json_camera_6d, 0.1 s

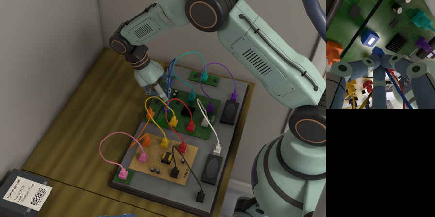R 7 -38 1322, 48 67 56, 86 -21 -47, 0, tips 0 -9 147, 7 3 147, -6 1 147. Base. Camera 1907, 0 -65 -76
{"arm": {"position": [0.007, -0.038, 1.322], "rotation": [0.198, -0.707, 0.679, 0.857, -0.212, -0.471], "gripper": 0.000, "thumb": [0.000, -0.009, 0.147], "index": [0.007, 0.003, 0.147], "middle": [-0.006, 0.001, 0.147]}, "base": [0.000, 0.000, 0.000]}

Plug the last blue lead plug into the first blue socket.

{"arm": {"position": [0.007, -0.038, 1.322], "rotation": [0.196, -0.706, 0.680, 0.857, -0.213, -0.469], "gripper": 0.000, "thumb": [0.000, -0.001, 0.144], "index": [-0.002, -0.001, 0.142], "middle": [0.004, -0.002, 0.142]}, "base": [0.000, 0.000, 0.000]}
